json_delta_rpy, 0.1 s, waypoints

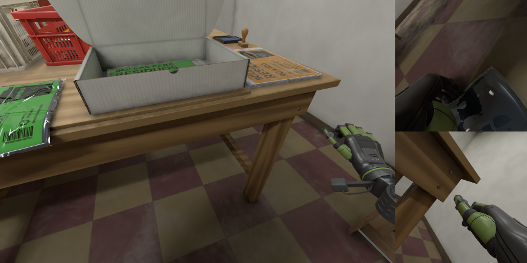R 545 -340 611, 74 0 -68, 68 0 74, 0, tips 64 96 80, 23 80 105, 4 84 111, -13 78 106, -31 68 91. L 122 411 16, -3 1 -100, -100 -5 3, 70, tips 15 -3 126, 21 -84 125, 4 -92 125, -12 -86 122, -28 -86 109. Base. Head 10 40. Camera 102 13 991, 76 13 -64, 17 -99 0

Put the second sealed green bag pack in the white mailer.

{"right": {"position": {"x": -0.1, "y": 0.6, "z": 1.0}, "rotation": {"roll": 0.0, "pitch": 0.1, "yaw": 0.0}, "thumb": {"thumb_x": -0.1, "thumb_y": -0.1, "thumb_z": -0.3}, "index": {"index_x": 0.0, "index_y": -0.1, "index_z": 0.0}, "middle": {"middle_x": 0.0, "middle_y": 0.1, "middle_z": 0.0}, "ring": {"ring_x": 0.0, "ring_y": 0.0, "ring_z": 0.1}, "little": {"little_x": 0.0, "little_y": -0.1, "little_z": 0.0}}, "left": {"position": {"x": -9.9, "y": -1.7, "z": -4.0}, "rotation": {"roll": 0.0, "pitch": 0.8, "yaw": 0.0}, "grip": 0.43, "thumb": {"thumb_x": 0.9, "thumb_y": -19.0, "thumb_z": -0.3}, "index": {"index_x": -0.4, "index_y": 13.0, "index_z": -1.2}, "middle": {"middle_x": -0.1, "middle_y": 7.8, "middle_z": -0.1}, "ring": {"ring_x": 0.0, "ring_y": 2.1, "ring_z": 0.0}, "little": {"little_x": 0.0, "little_y": -0.1, "little_z": 0.6}}, "base": {"forward": 1.1, "left": -0.4, "turn_left": 0.0}, "head": {"pan": -0.5, "tilt": -0.1}}
